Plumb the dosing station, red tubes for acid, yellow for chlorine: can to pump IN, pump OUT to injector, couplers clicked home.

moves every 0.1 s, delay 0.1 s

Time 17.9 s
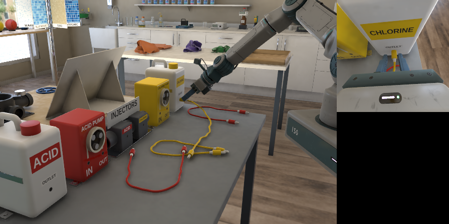C519 R519599589434570528539500592030e615500541

R516482456500486499500
R511486450500482499500
R507491450500479499500
R503493452499478499500e521502499
R500496455499478499500
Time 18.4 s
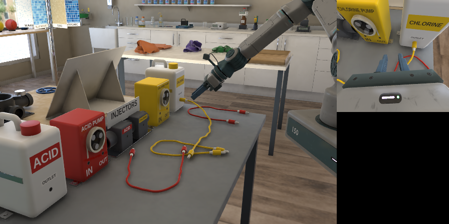C519 R524593566430571508510499599030e628494538

R500498458499479499500
R499499459500479499500
R499499460500479499500
R498500461500479499500
R499500462500479499500
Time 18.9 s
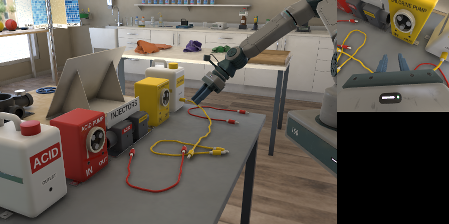C519 R524592546433572483474500597030e631496539

R498501463500479499500e497511505
R498501463500479499500
R498502463500479499500
R498501462500479499500
R498502461500479499500
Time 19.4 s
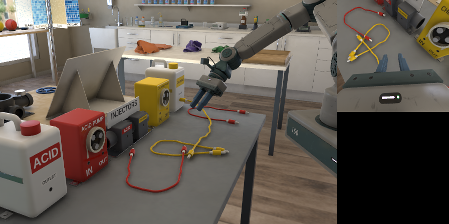C519 R523593527445574460441500581030e627500541

R499502461500479499500
R499504461500479499500e481508504
R498505459500479500500e480510504
R498507457500479500500e475509503
R498509456500480499500e472508502
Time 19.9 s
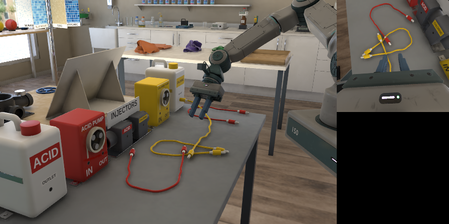C519 R522595506463574443416500555030e617504542

R498512458501482499500e471509501
R498515463501485500500
R498517473500489500500
R499516483500493500500
R499510492500496500500
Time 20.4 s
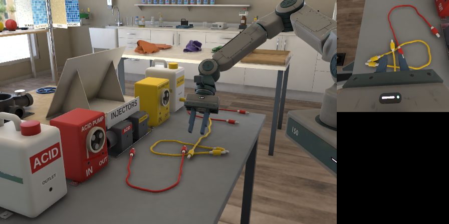C519 R521602490478575437406501533030e605509543

hold
R500500500
hold
hold
R498503494500500500496
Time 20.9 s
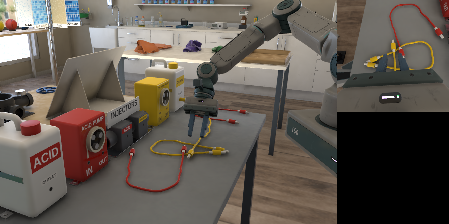C519 R521603489479575437405500532030e604509543

R496507487
R493512480500499500500
R492516477
R493517479
R495516483e486510499
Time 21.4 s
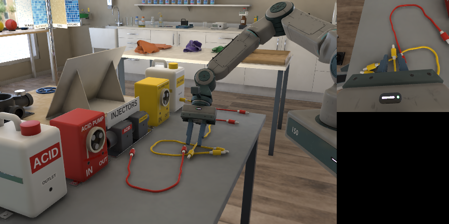C519 R518609481480575436405501531026e596512542

R496512489e491509500
R498509494
hold
hold
R500501499
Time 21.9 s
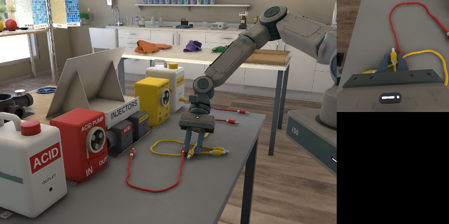C519 R517613478480575437405500531026e593515541

hold
hold
R500501500500499500474
hold
hold
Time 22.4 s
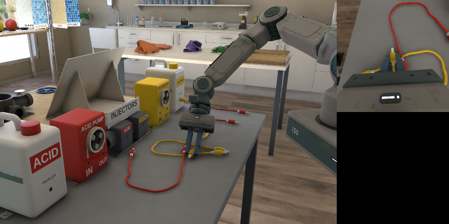C519 R517613478480575437405500530016e593515541

hold
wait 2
R501491501500501499500
R501481503500503499500
R500473509500508500500
R500472515500513500500
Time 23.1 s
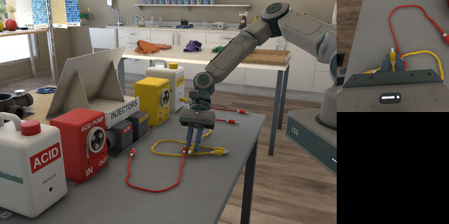C519 R517607479477575438406500535015e595509541

R501474522500517500500
R501479525500519500500e530478499
R501485527500520501500
R500489527500521500500
R500492527500521500500
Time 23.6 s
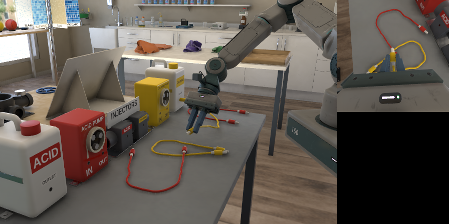C519 R517597492458575449423500564015e608498539

R500494526500521500500
R501496526500521500500
R501497525500520500500
R501497525501520500500
R501498525500520500500
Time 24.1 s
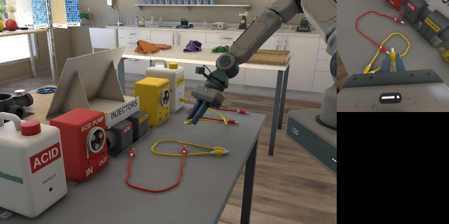C519 R517595503444575465447500585015e613491537

R500499524500521500500
R499500524500521500500
R499500524501520500500
R498500525501520500500
R497501526500521500500
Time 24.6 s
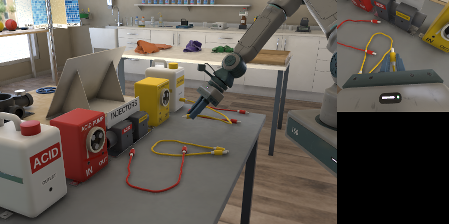C519 R517594517434575490484499599015e612483532

R496503526500521500500
R494504526500521500500e480492492
R493505527500520500500e477493491
R489507528500520500500e473497492
R486509528501520500500e470502494
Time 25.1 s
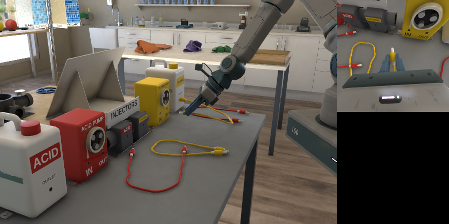C519 R514597531435575513519500598015e602481528

R483512524501519500500e467506495
R482514520500516500500e468509496
R483514515500510500500
R486511511500505500500
R492506505
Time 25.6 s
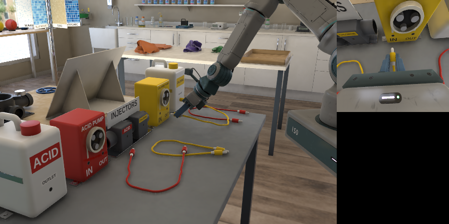C519 R506603541439574528541500591015e589485527

R497502501500501500500
hold
hold
hold
R489499506500499499500
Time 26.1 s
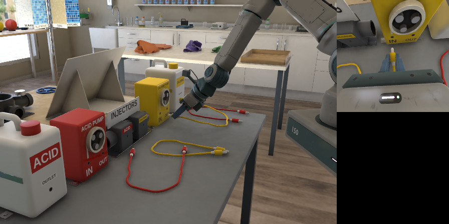C519 R505604541440574528542500591015e588486527

R479499512
R477500512500499499500
R485500507
R491499504
R493500503
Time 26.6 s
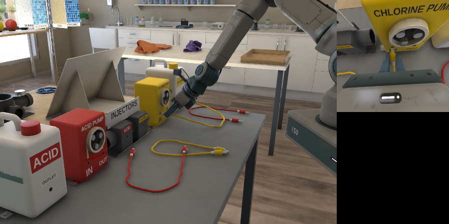C519 R497603545440575527541499591015e582487525

hold
hold
hold
R494500502
R489500504
R485500506
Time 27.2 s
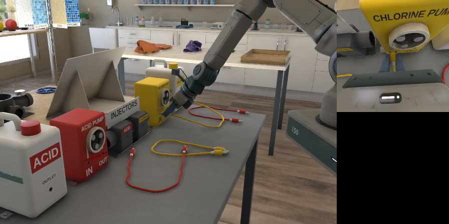C519 R495603546440575528541499591015e580487525

R485500506
R486500506
R491499504
R496499502
R501499499
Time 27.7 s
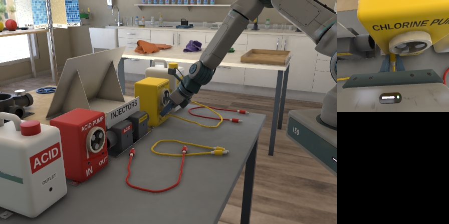C519 R493604547441576527541499591015e578487524

R502499499
R502499499
hold
hold
R501499499500499500515
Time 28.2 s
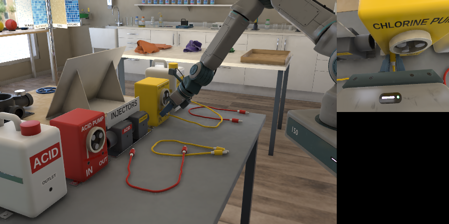C519 R493604547440575528541499591015e579488525

R500499499
R499499499
R499498500
R507493495
R515486488
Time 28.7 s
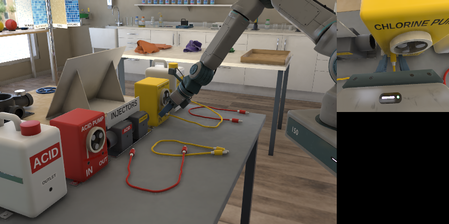C519 R494603547440575527540499592030e580487524

R517481476500502501500
R513479465500504501500
R503482453500508501500
R494486447501511501500e471478461
R486492445501515501500e460485456
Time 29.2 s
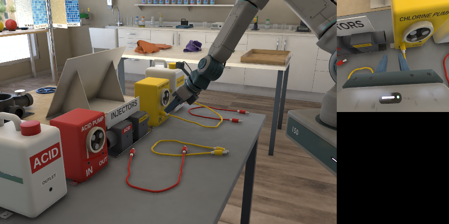C519 R498594531441574532547499588030e582477518

R482495446501518501503e457493456
R480498448501520501500
R479499451501521501500
R479501455501521501500
R480502457501521501500
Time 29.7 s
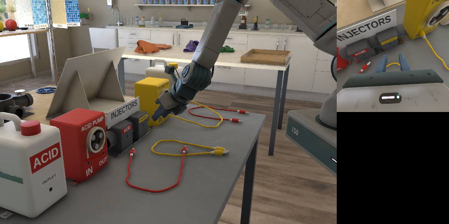C519 R487592503454572553575499566033e557476493

R480504458501521501500
R480505458502521500500
R480507457502521500500
R480509457501520500500e467535468
R481514461501518500500e471537471
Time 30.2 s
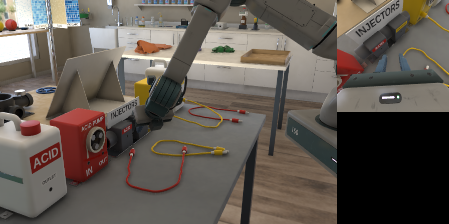C519 R477595482476569568594499535033e540489476

R483517468501515500500e475537474
R488519480501510501500
R493518490501506501500
R498512498
R499505499500501500500
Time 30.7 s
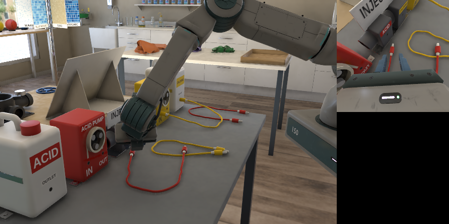C519 R472603472487568572598499519033e532503467

hold
hold
hold
R499503506
R497507512
R495513519
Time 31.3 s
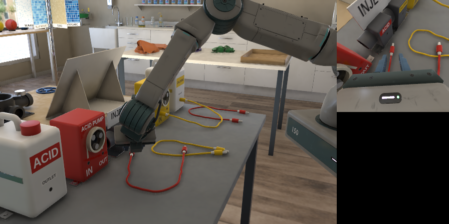C519 R471604474487568572598499518033e531504468

R494516522
R495517521
R496516516
R497512510
R498507506
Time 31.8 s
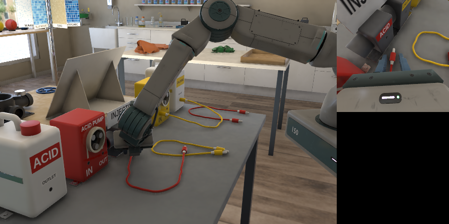C519 R469612483487568572598499518033e530510472

R500504503
hold
hold
hold
R500500499500500500467
hold
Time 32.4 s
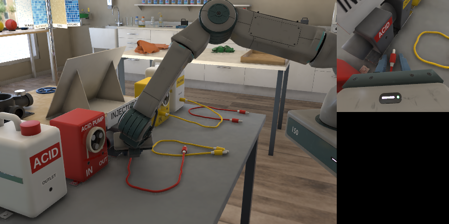C519 R469613484487568572598499518019e530510472

hold
R500500500
hold
hold
R500491498
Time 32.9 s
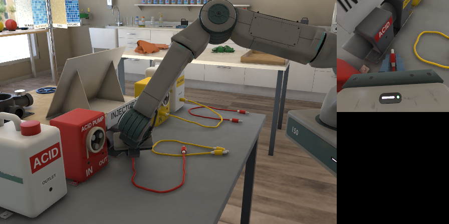C519 R469613484487568572598499518015e530510472

R499481495500499501500
R498472487502497501500
R497470479504495501500
R495472466506492501500e501486479
R493475458507490502500e500490474
